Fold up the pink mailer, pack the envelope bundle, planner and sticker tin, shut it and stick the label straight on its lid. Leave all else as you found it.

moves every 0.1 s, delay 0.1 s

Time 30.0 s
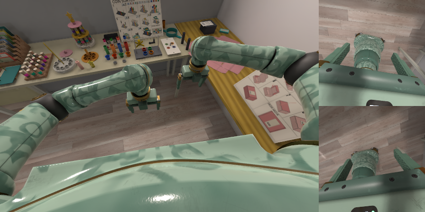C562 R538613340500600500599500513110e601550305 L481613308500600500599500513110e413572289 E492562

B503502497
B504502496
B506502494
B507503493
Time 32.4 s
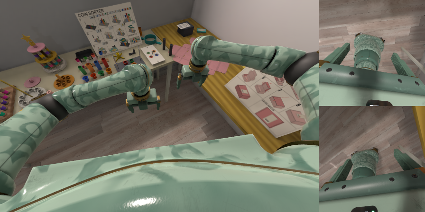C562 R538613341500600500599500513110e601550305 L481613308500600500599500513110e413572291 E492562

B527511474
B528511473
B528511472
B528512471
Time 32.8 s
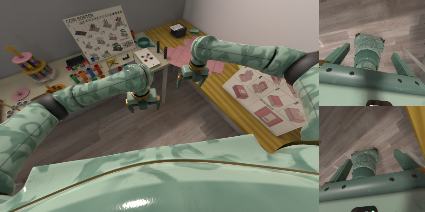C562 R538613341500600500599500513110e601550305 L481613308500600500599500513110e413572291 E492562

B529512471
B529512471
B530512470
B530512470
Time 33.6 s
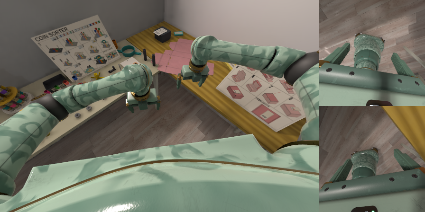C562 R538613341500600500599500513110e600550305 L481613308500600500599500513110e412572291 E492562

B532513468
B532513468
B532512468
B532512468
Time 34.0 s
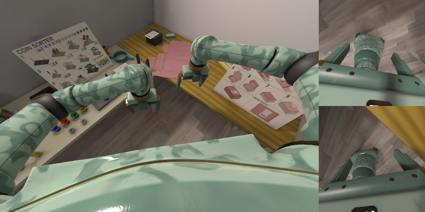C562 R538613341500600500599500513110e601550305 L481613308500600500599500513110e413572291 E492562

B532513468
B532513468
B532513468
B532513468
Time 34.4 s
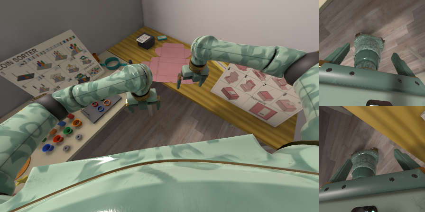C562 R538613341500600500599500513110e601550305 L481613308500600500599500513110e413572292 E492562

B532513469
B531513469
B531512469
B531512469
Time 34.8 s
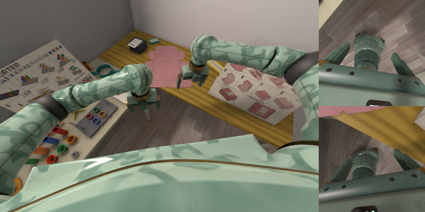C562 R538613341500600500599500513110e601549305 L481613308500600500599500513110e413572291 E492562

B531512470
B530512470
B529512470
B529512471
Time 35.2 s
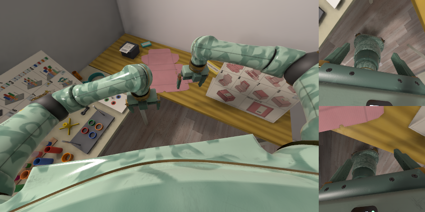C562 R538613341500600500599500513110e601550305 L481613308500600500599500513110e413572291 E492562

B529512471
B528512472
B527511473
B527511473
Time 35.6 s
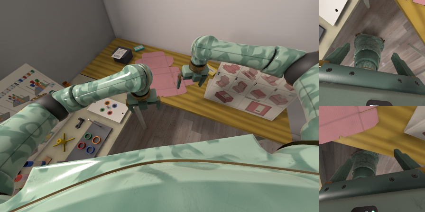C562 R538613340500600500599500513110e601549305 L481613307500600500599500513110e413572291 E492562

B526511473
B526510474
B525510476
B524510476
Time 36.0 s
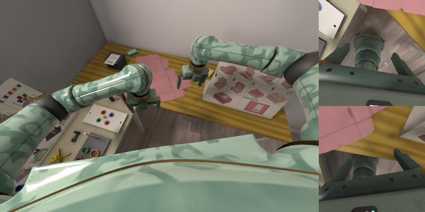C562 R538613341500600500599500513110e601549305 L481613308500600500599500513110e413572291 E492562

B523510477
B522509477
B522509478
B521508479
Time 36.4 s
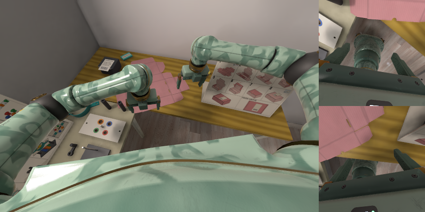C562 R538613341500600500599500513110e601550305 L481613308500600500599500513110e413572291 E492562

B520508481
B518508482
B518508482
B517507483
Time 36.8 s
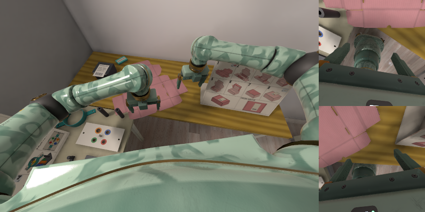C562 R538613341500600500599500513110e601550305 L481613308500600500599500513110e413572290 E492562

B516506484
B515506485
B514506486
B512506487
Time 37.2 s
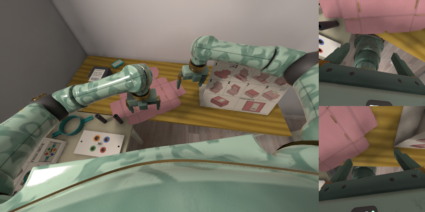C562 R538613341500600500599500513110e600549305 L481613308500600500599500513110e412572290 E492562

B511505488
B510504490
B510504491
B508504492
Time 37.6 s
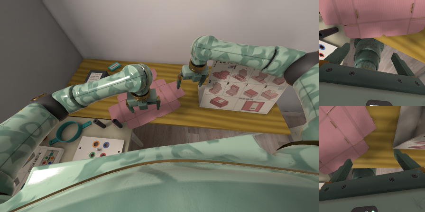C562 R538613341500600500599500513110e600550305 L481613308500600500599500513110e413572290 E492562

B507503493
B506502494
B505502495
B504502496
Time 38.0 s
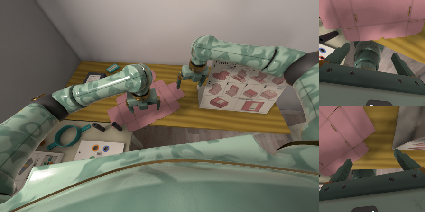C562 R538613341500600500599500513110e601550305 L481613308500600500599500513110e413572289 E492562

hold
B501500499
hold
hold
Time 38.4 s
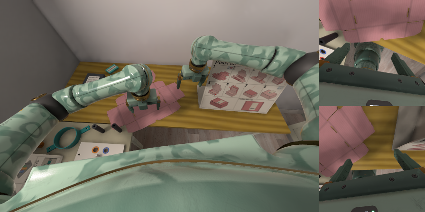C562 R538613341500600500599500513110e601549305 L481613308500600500599500513110e413572289 E492562

hold
hold
R500503499 L500503499e494480512
R500509500e500505503 L500509499e489455526
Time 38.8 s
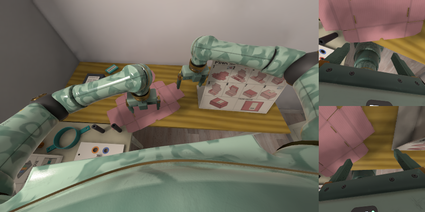C562 R538613341500600500599500513110e601550305 L481613307500600500599500513110e412569291 E492562

R500515500e501508505 L499515501e492446530
R500514501e501508504 L499514501e499451525
R500508499e501504503 L499507500e504455517
Le505467509
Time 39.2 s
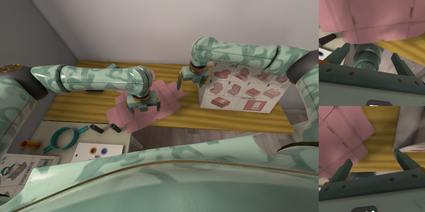C562 R538613339500600499599500513110e601547304 L481613306500600501599500513110e411544299 E492562

hold
hold
hold
R486511506500500500460 L482508509500500500460
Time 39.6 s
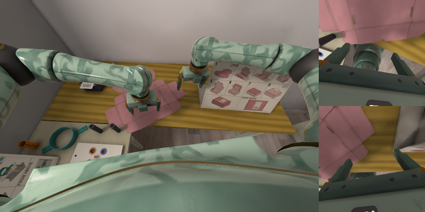C562 R538613339500600500599500513110e601547305 L481613306500600500599500513110e412540300 E492562

R473522511500500500460 L465516518500500500460
R464528514500500500460 L455521523500500500460
R464528514500500500460 L455520523500500500460
R468529513501500500460 L457520521500500500460
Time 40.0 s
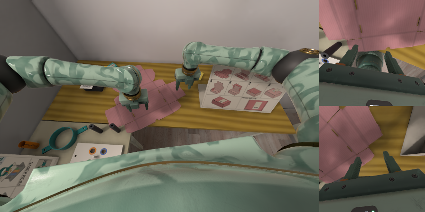C562 R528622343500600499599500513044e588553310 L468619313500600500599500513047e400544293 E492562

R472532511501500500470 L458519522500500500468
R477535509 L458521521
R483536507 L460522521
R490531504 L467526517
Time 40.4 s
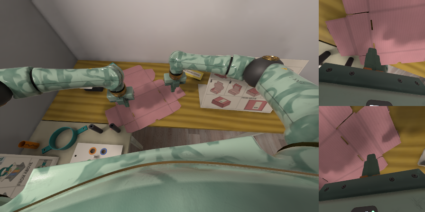C562 R517635348500600499599500512000e575562312 L450628322500600500599500513000e391549287 E492562

R495525501 L476529513
R499519500 L485531508
R500514500 L491529504
R501508500 L496523501
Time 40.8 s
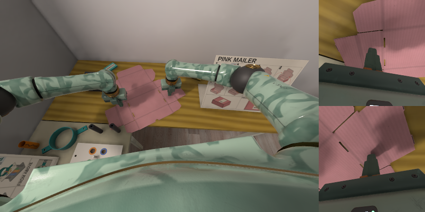C562 R515645349500600499599500512000e571566310 L441640328500600499599500513000e391556284 E492562

L499516500
L501509500
hold
hold
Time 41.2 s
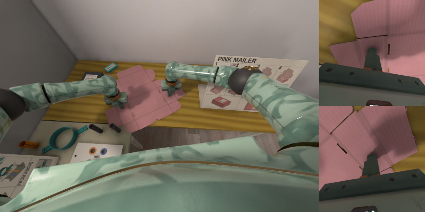C562 R515646349500600500599500512000e571567311 L440646328500600500599500513000e392558285 E492562

R500503499
R500504499
R500505499
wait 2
R505504497500500499500 L502503507
R510503494 L504503513500500501500
R513503491500501498500 L505503518
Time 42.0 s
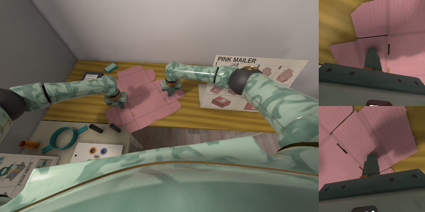C562 R516646349500600500599500512000e573567311 L440646330500600500599500513000e394559286 E492562

R513503489 L505503518500500501500
R508503486500501497500 L503503518500501501500
R504503485 L501503518500501502500
R500503485 L500503518
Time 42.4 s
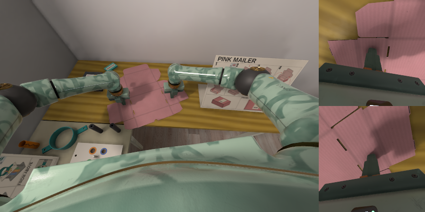C562 R519646344503600501599497511000e577566309 L442646336498600500599502512000e400559289 E492562

R497504485499500498500 L498503518500500502500
R494504484499500498500 L495503517500500502500
R493504484 L492503516500501502500
R495504489499500499500 L494503510
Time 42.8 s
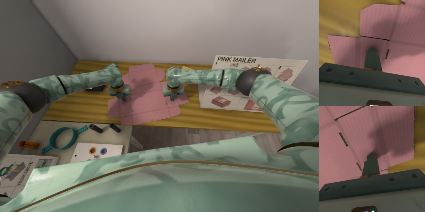C562 R518646339505600501599495510000e577567309 L441646343496600499599504511000e405560292 E492562

R499501495 L496502504
R500490500 L497491502
R501477506 L495480503
R502475516 L494477506
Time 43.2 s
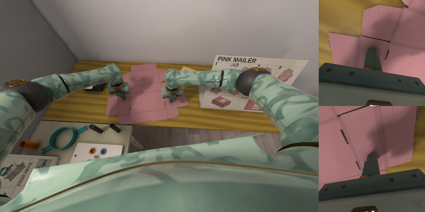C562 R517643337505600501599495510000e578564310 L439643345495600499599505510000e403558291 E492562

R503483526 L491482509
R504490540 L485489517
R505493551 L479492523
R506494556 L474494527
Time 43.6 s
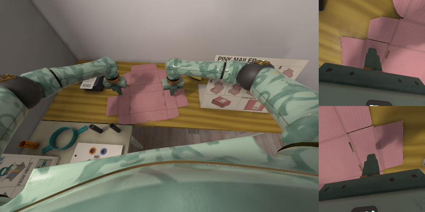C562 R519637350505600500599495510000e572561313 L434637350495600499599505510000e404555293 E492562

R506495553 L474494527
R505496534 L483496517
hold
L500499500
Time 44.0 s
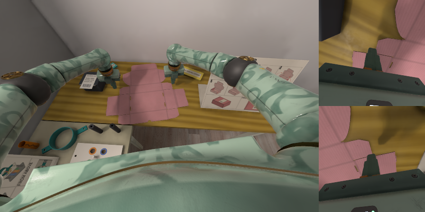C562 R521636368505600500599495510000e563560314 L426635359495600498599505510000e409556294 E492562

hold
L500500500
hold
R499507501 L500507499
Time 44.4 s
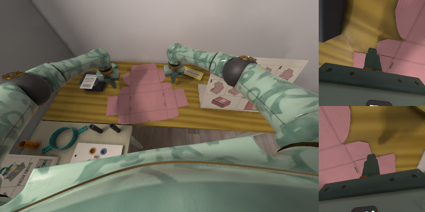C562 R521635368506600500599494511000e563560314 L426635359495600499599505510000e409556295 E492562

R499518502 L500519497501499500500
R498524502500499500500 L499526497501498500500
R499521502 L499523498
R500516502501499500500 L500517499
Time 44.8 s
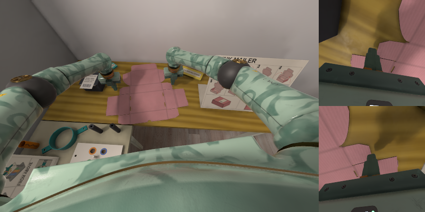C562 R520643369506600500599495511000e557564313 L426643358495600499599505512000e412560294 E492562

R500512501 L500513498
R500508500 L499508499
R499504500 L500505499
hold
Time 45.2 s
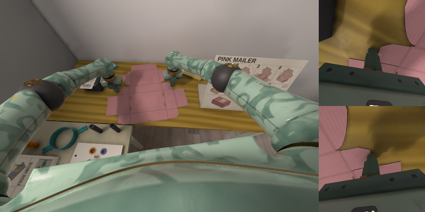C562 R520647370505600501599495512000e554565313 L425647359495600500599505512000e414562295 E492562

R500504500
hold
R500504501500499500500 L500504499500499500500
R500505501 L500503498
L504502499
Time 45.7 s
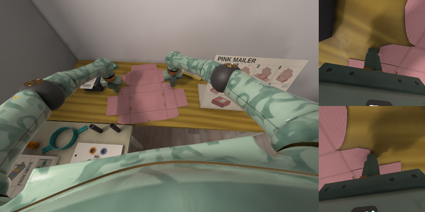C562 R520646370505600501599495512000e553565313 L426647359495600500599505513000e413562295 E492562

L510502500
L514501501499500500500
L513499501
L508494501500500497500e495494501
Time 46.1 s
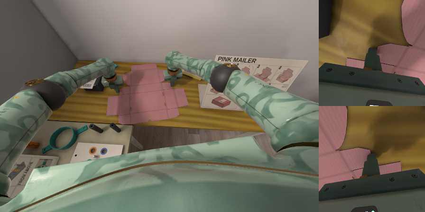C562 R521646370506600501599494513000e554565313 L428646359494600500599506513000e415562295 E492562

R499505500500500501500 L509486501501500492500e484490498
L511478501502500487500
L516476502502500483500
L521477503502500481500
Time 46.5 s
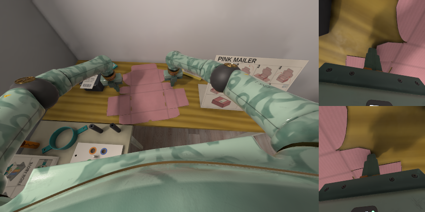C562 R521646370506600501599494513000e554565313 L430640359505600501599495514000e407559293 E492562

L526481504503500480500
L531487504502501484500
L533494505501501491500
L534499505500500497500
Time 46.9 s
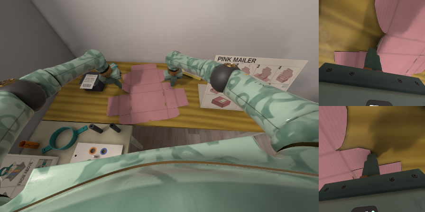C562 R521646370505600501599495513000e553565313 L440633360528596504595472512000e405559292 E492562

L532504505
L529510505
L526516504
R500502499 L521520503
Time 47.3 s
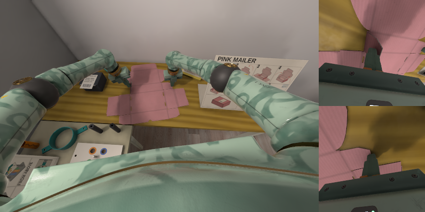C562 R521646370505600501599495513000e553565313 L453636362529596504595471513000e415561295 E492562

R502496499 L515522502
R508494500 L509520501
R516497502 L503515500
R516503502 L501510500
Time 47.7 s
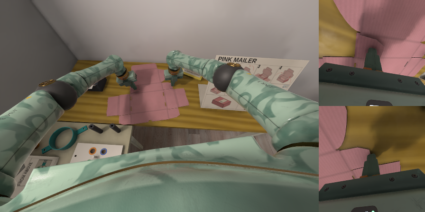C562 R523645370505600501599495513000e558565313 L458644362529596504595471513000e424565295 E492562

R507508501
R496507500 L500507499500500500500
R487503499
R484500499
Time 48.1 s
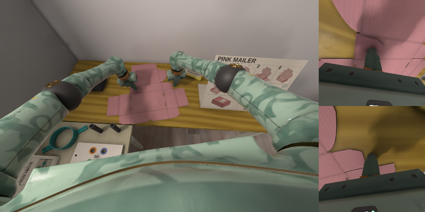C562 R525647370505600501599495513000e556566313 L458645363529596504595471513000e424565296 E492562

R489499500
R492494500500500503500
R491485500499500508500e518492504 L501507500
R487478499498500514500
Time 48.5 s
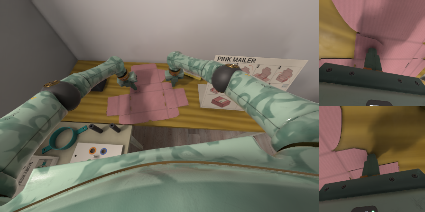C562 R523646370504600501599496512000e558564313 L458644363529596504595471513000e424565296 E492562

R483476498497500518500
R479478497497499519500
R474482497497499520500
R469489496498500516500
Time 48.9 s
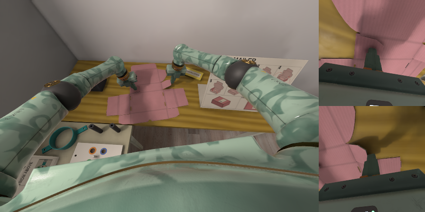C562 R518635370482598498597519513000e567563314 L457644363528596504595471513000e424565296 E492562

R467495496
R466499496
R468504497
R471511497
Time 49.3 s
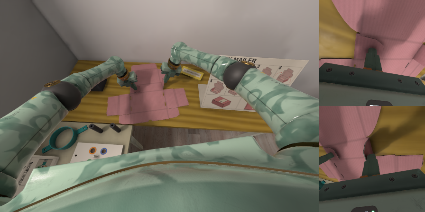C562 R504634368471596497595529512000e560564314 L458644363529596504595471513000e424565296 E492562

R475516497
R480520497
R485522499
R491520500 L499500499500500502500
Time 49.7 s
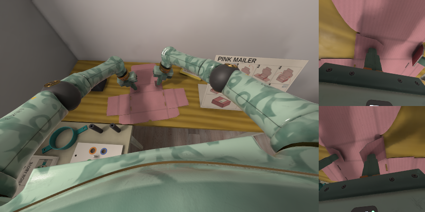C562 R494640366471596497595529512000e548566312 L458644363529596504595471513000e424565296 E492562

R496514500 L496488498499500505500
R502500501500500498500 L490477497499500509500e482480505
R507485500501500494500 L483472496498500513500
R513476502502500489500 L476477496498500515500
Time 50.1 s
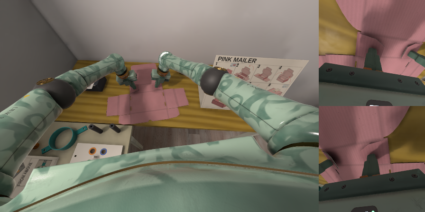C562 R493643366473596496595527512000e547566311 L455638362520598503597480513000e419559297 E492562

R519475502502500487500 L471483496497500516500
R523479503502500486500e510483508 L468489491498500513500
R527485503502500485500e508485507 L465496484499500507500
R530490500501500488500 L469500476
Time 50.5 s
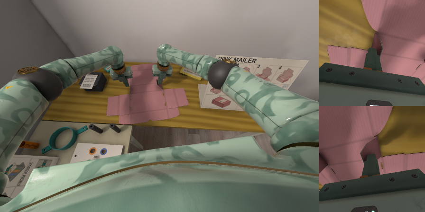C562 R501634367492600500599508513000e551560314 L443632359500600501599500513000e411553296 E492562

R534496494500500493500 L478502470499500501500
R534500487500500497500 L488502464
R528502479 L495503457499500501500
R519503470500500499500 L496504452499500501500
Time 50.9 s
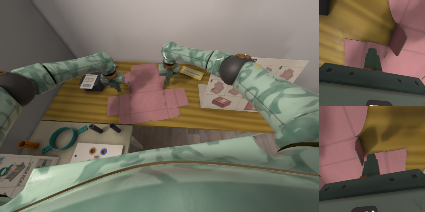C562 R515633364501600501599499513000e566559314 L435633346498600501599502513000e396552289 E492562

R514504460 L497504450499500501500
R512505454500500499500 L497505449499500501500
R512505452 L498505449499500501500
R511505451499500499500 L498505450499500501500
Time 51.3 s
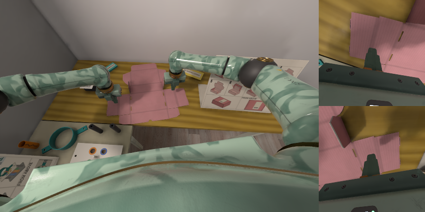C562 R521634347502600502599497513000e581560310 L433635326496600500599503513000e385551280 E492562

R511505451499500498500 L498504450499500501500
R511505452 L499503461499500501500
R511505451499500499500 L499502480
R509504462499500499500 L500501495
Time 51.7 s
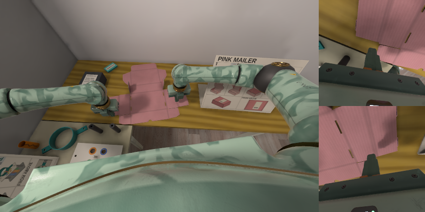C562 R525636328504600502599496513000e591561306 L432636309495600500599505513000e379552274 E492562

R504502481
hold
hold
R500500500
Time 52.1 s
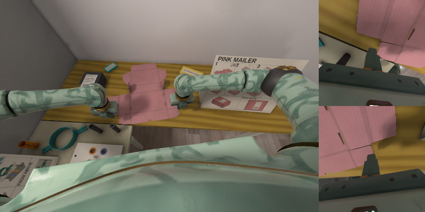C562 R527637320505600501599495513000e592562305 L432637308495600500599505513000e379552274 E492562

R501504500 L501503500
R501511500 L501511500
R501516501 L502518499
R501517500500499500500 L503519499
